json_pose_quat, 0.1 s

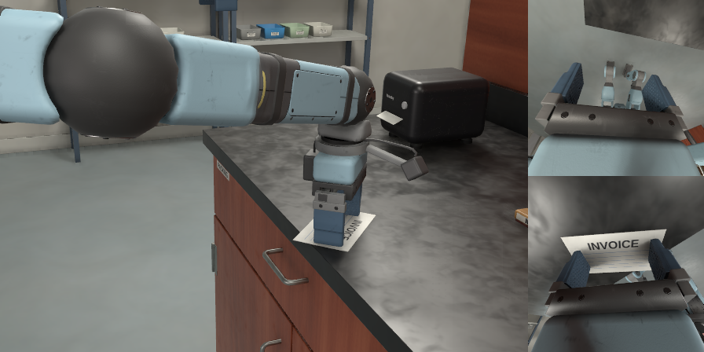R 753 -222 914, 0 0 -100, -63 -78 0, 94. L 706 197 1166, 0 0 -100, 0 -100 0, 94. Camera 374 -961 1287, 32 88 -35, 94 -34 1
{"right": {"position": [0.753, -0.222, 0.914], "rotation": [0.000, 0.942, -0.334, 0.001], "gripper": 0.094}, "left": {"position": [0.706, 0.197, 1.166], "rotation": [0.000, 1.000, 0.000, 0.001], "gripper": 0.094}}

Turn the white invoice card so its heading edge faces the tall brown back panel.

{"right": {"position": [0.754, -0.216, 0.908], "rotation": [0.000, 0.947, -0.322, 0.001]}, "left": {"position": [0.707, 0.196, 1.165], "rotation": [0.000, 1.000, 0.000, 0.000]}}
